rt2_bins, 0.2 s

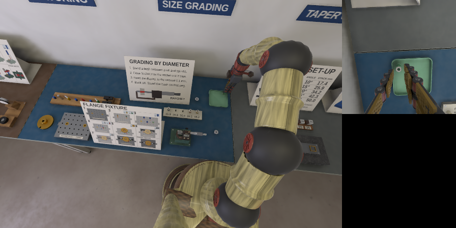R 699 0 77, -1 1 -100, -99 -16 1, 26. Camera 38 208 941, 40 11 -91, 27 -96 0

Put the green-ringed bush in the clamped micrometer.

0 128 128 115 128 127 128 254
